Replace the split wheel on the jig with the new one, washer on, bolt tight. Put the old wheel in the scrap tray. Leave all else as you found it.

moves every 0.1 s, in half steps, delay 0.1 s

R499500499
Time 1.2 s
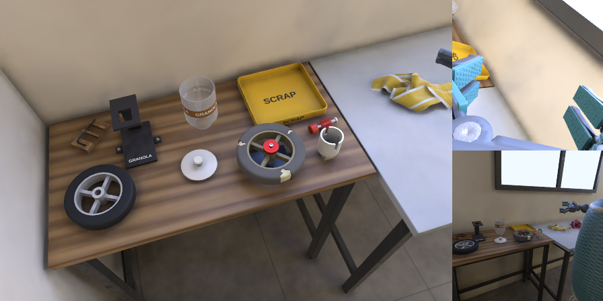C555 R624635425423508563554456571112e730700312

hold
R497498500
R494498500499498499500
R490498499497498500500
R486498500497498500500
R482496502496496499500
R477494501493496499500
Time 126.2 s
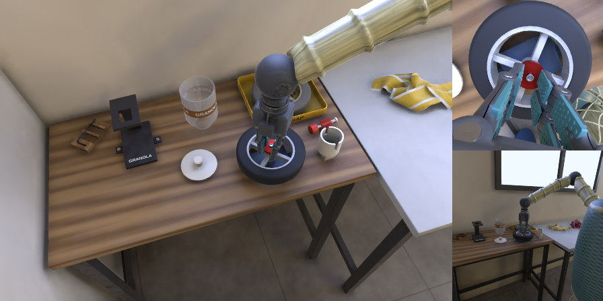C555 R518677378500600500591500458022e626567389

R500490497500498500510
R500480497500498500531
R500468497
R500462497500500497520
R501468499
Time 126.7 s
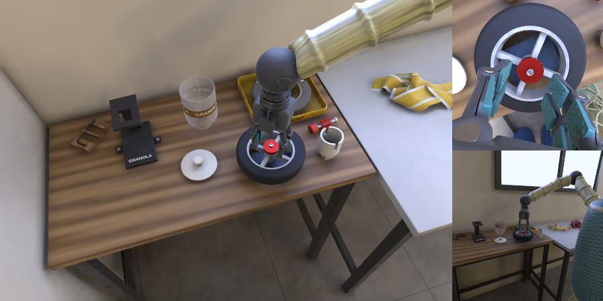C555 R518672377500600500591500459056e627566388

R499480499500500500500
R500492500
R500498500
hold
hold
B500500504
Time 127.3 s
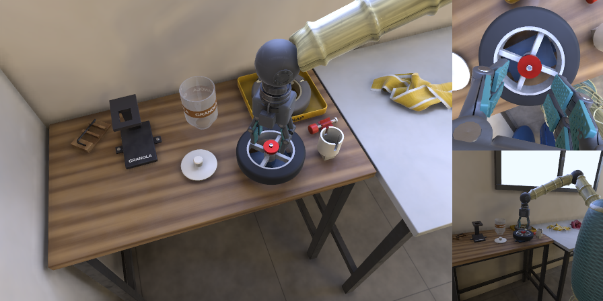C555 R518668377500600500591500459060e628564387

B500500516
B500500532
R494500497 B500500547
B500500558
B500500565
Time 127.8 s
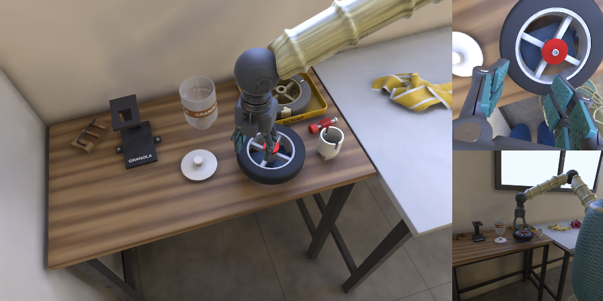C555 R505668370500600500595500467060e614564389

R499500499500498500500 B500500568
B500500565
B500500557
B500500546
R503498500 B500500532
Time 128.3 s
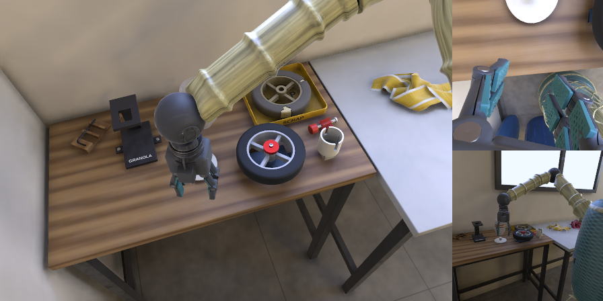C555 R473668344500600500600500492060e574564388

B500500515
R503498503500502500500
hold
hold
hold
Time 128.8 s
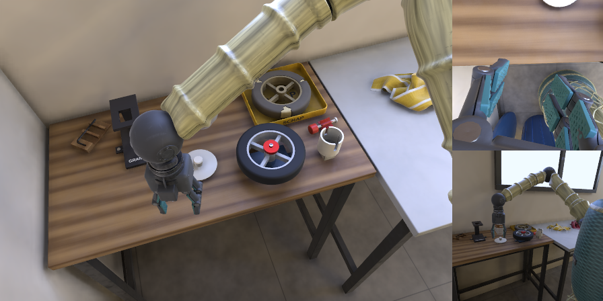C555 R467668336500600500600500497060e565564387

R499486501500498500500
R493472507500492500500
R472460521500472500500
R450456538500452500503
R434470556500436500500
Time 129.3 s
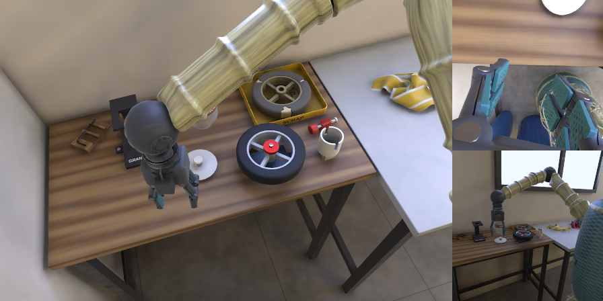C555 R464663339500600500600500507060e565564387

R427484563501428501504
R424496566500424503500
R421500566500422503500
R423502565501422501500
R423502565501424501503
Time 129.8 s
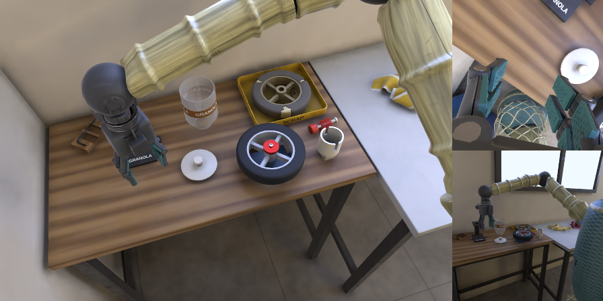C555 R445658356501600499574500567065e556574390

R423500565502424504500
R421500566502422504500
R420502565503422503500
R420502562503422503503
R423500565503424503500
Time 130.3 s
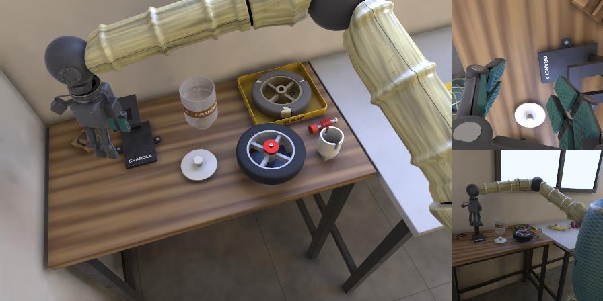C555 R423658374501600499509501600068e541585388

R424500566503424503500
R423502565501424501500
R423506562503426503504
R427522560503428503500
R431538559503430503500
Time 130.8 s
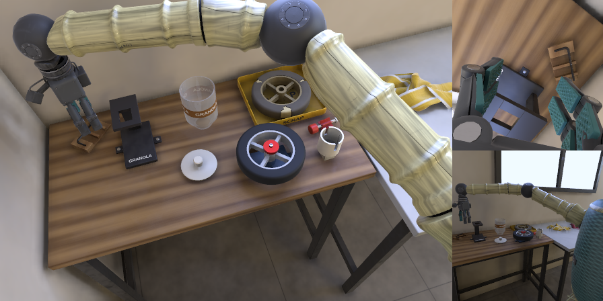C555 R402659392501600499441501581075e521597380

R441566548503442503500
R457588534503458503500
R474586519503474503500
R485572508504488501500
R492552500
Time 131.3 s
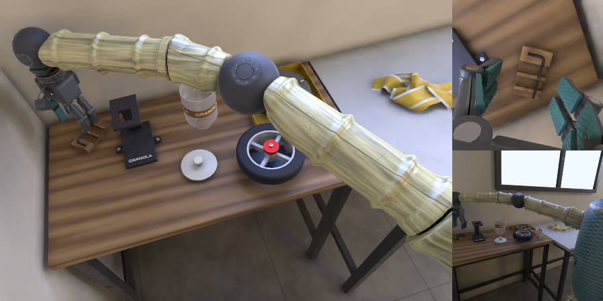C555 R389676404500600499411501545075e504616368

R497532497501498501500
R501514499
R500504500
hold
hold
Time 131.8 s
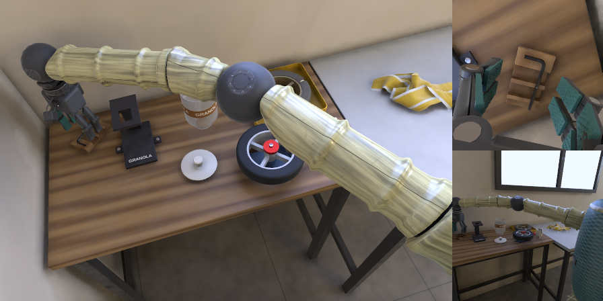C555 R388684404500600500410500543075e503620368

R499510499
R499522501500498500500
R497530500501496499500
R496530499
R497530497500498500500
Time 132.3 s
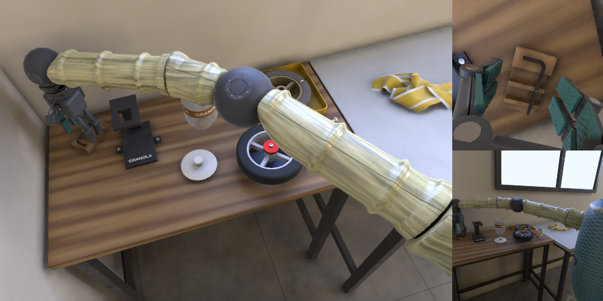C555 R388689404500600500409500542075e501622367

R499528499
R499522499
R500516497
R500508497
hold
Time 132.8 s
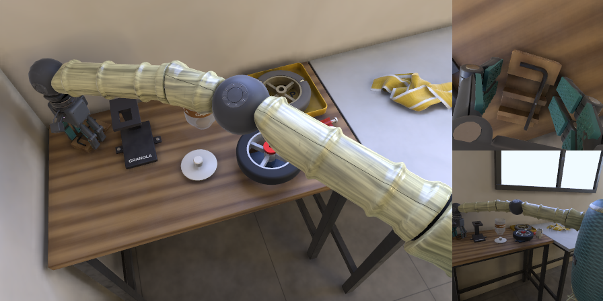C555 R387696404500600500409500541075e500626366

hold
R500498497500500500460
R500498497500500500460
R500498500501500501460
R500500500500500500460
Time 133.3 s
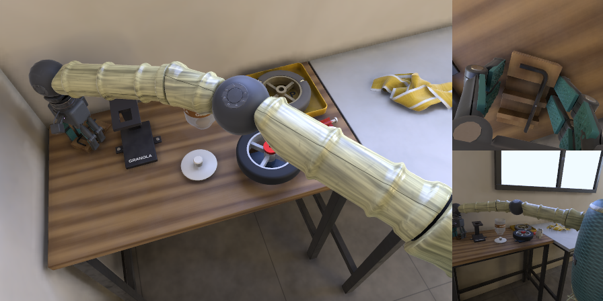C555 R387696403500600500409500541060e500627366

R500500500500500500490
R500500497500500500490
R501500499500500500490
hold
hold
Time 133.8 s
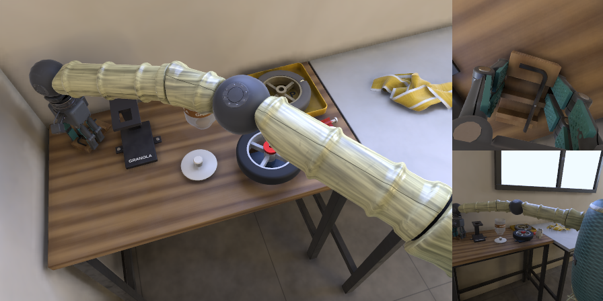C555 R387696404500600500409500541059e501626366

hold
R500500500
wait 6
R499492499
R501480496500502500500
R506468479500520500500
R511462459500540500500
R514466439500558500500e529436522
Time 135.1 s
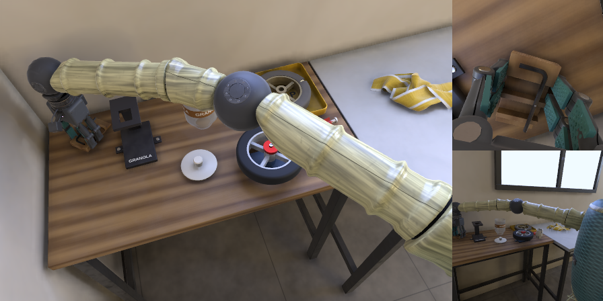C555 R387693402500600500412500547059e502623368

R518478429500570500500e527422512
R525488424499576499500e529430510
R527494424497580500500e524446512
R525498424497582500500e520452505
R523498423497580500500
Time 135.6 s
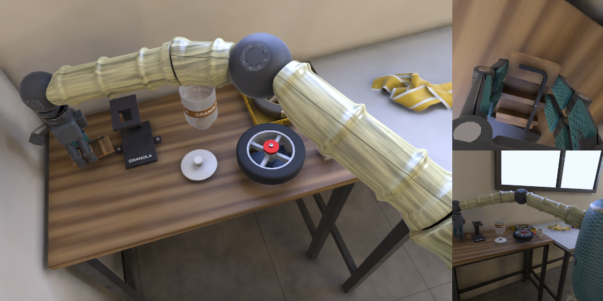C555 R393688383500600501458499591059e510606372

R523496420499580499500
R523496420499580499500
R522502419499580499500
R520506420497578500500
R519514433497568500500
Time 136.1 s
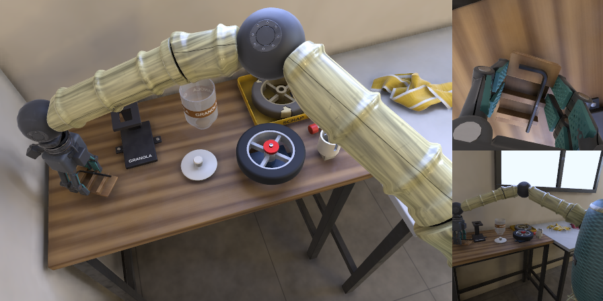C555 R399688362500600501533499594059e513593370

R517522447499556499500
R509526467499536499500
R504524484499516499500
R503518497
R500514500
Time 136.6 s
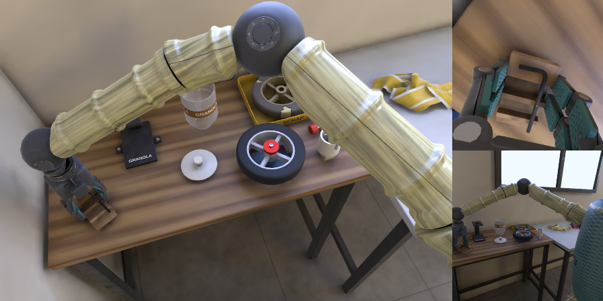C555 R403694350500600500570500572059e512589367

hold
R500502500
R500500500
hold
hold
R501500501
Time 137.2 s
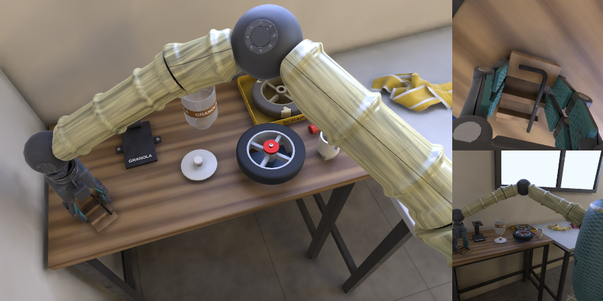C555 R403696350500600500570500572059e511590367

R501500501500500500515
hold
hold
hold
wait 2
R500486500
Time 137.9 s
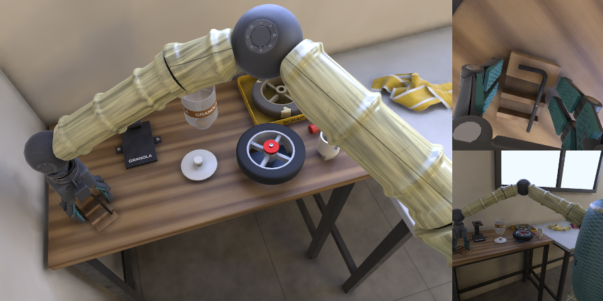C555 R403696350500600500570500572074e511590367

R500468497499500501494
R503450497495500506500
R508442500488500513476e545470528
R517454502473500526500e575480560
R526468505462500538477e605510593
